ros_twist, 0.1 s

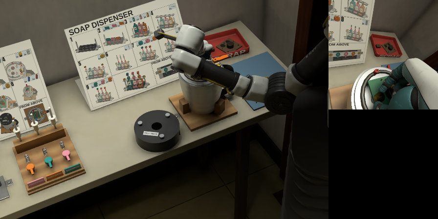R 469 -341 1003, 11 -2 -99, -15 -99 0, 8, tips 14 31 124, 16 63 125, 7 43 67, -10 40 59, -22 40 54. Base. Camera 202 1001 2150, 19 -69 -70, -98 -20 -7

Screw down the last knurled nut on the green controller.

twist: {linear: {x: 0.000, y: 0.000, z: 0.000}, angular: {x: 0.00, y: 0.00, z: 0.00}}
gripper: {position: 0.008}
thumb: {thumb_x: 0.000, thumb_y: 0.000, thumb_z: 0.000}
index: {index_x: -0.009, index_y: 0.004, index_z: 0.000}
middle: {middle_x: 0.000, middle_y: 0.000, middle_z: 0.019}
ring: {ring_x: 0.000, ring_y: 0.000, ring_z: 0.020}
little: {little_x: -0.003, little_y: 0.000, little_z: 0.018}
cmd_vel: {linear: {x: 0.000, y: 0.000}, angular: {z: 0.00}}
